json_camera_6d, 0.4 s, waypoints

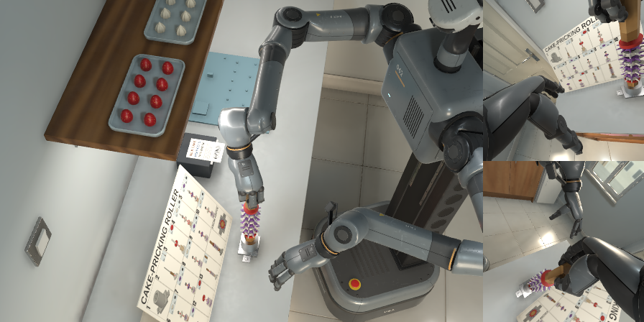R 25 84 1536, -3 48 87, 30 84 -45, 23, tips 17 28 123, 25 68 124, 6 67 124, -13 40 64. L 137 275 1489, -2 56 83, 96 -22 17, 96, tips 17 13 122, 29 -106 123, 6 -107 125, -18 -107 121. Base. Camera 2437, 1 -56 -83
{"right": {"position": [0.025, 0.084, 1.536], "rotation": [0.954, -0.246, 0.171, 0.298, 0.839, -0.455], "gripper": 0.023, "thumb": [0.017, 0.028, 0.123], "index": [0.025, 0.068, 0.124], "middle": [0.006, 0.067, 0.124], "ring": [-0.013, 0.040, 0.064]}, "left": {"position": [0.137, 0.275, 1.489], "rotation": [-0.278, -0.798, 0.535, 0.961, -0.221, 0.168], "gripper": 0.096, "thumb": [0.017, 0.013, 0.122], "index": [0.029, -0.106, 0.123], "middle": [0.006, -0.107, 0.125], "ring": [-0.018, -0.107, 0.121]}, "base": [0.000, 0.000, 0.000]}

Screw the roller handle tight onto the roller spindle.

{"right": {"position": [0.025, 0.085, 1.536], "rotation": [0.995, 0.087, -0.053, -0.101, 0.872, -0.480], "gripper": 0.007, "thumb": [0.018, 0.039, 0.121], "index": [0.024, 0.061, 0.123], "middle": [0.006, 0.063, 0.123], "ring": [-0.013, 0.040, 0.059]}, "left": {"position": [0.137, 0.276, 1.489], "rotation": [-0.278, -0.799, 0.533, 0.960, -0.226, 0.163], "gripper": 0.096, "thumb": [0.017, 0.013, 0.122], "index": [0.029, -0.106, 0.123], "middle": [0.006, -0.107, 0.125], "ring": [-0.018, -0.107, 0.121]}, "base": [0.000, 0.000, 0.000]}
